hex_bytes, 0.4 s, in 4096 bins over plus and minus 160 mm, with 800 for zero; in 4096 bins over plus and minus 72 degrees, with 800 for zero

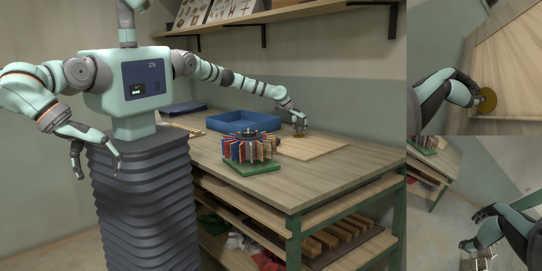R -227 217 576, 0 100 0, 100 0 5, 52, tips 13 7 105, 17 72 105, 4 72 105. L 443 427 1506, 0 100 0, -90 0 43, 9, tips 13 -28 105, 17 -51 105, 4 -47 105. Base. Camera 1286, -2 27 96, 100 8 0

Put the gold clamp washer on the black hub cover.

8008008008008008005888008008008008008008008008008008008007FF8007F9E047FC83C8028007CC8038007A5803800800800
